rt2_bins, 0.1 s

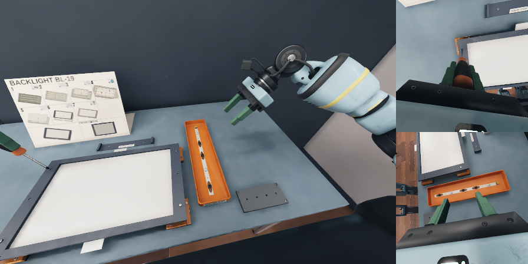R 521 -190 215, 1 65 -76, 100 0 1, 62. L 521 485 197, 1 -2 -100, -36 -93 1, 29. Base. Head -10 45. Camera 182 -15 492, 70 -13 -70, -18 -98 0

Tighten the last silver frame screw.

0 128 128 128 128 128 128 112 129 129 128 128 128 85 254 128 128 128 128 128
